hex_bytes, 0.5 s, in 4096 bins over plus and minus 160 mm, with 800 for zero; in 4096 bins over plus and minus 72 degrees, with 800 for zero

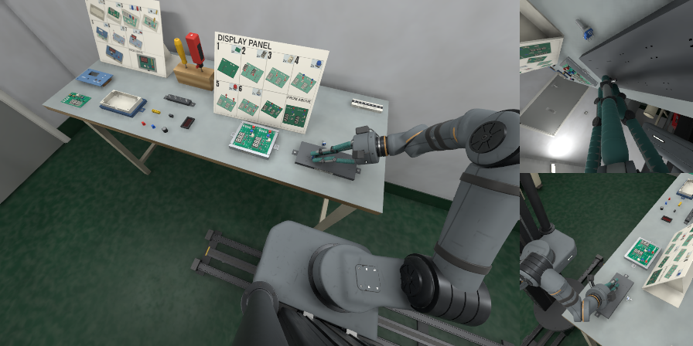R 211 597 389, -78 59 22, 56 81 -16, 16. Base. Camera 635, 0 88 47, 100 0 0

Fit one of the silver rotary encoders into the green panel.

7FC76A7B27B78047FEE8D800800800
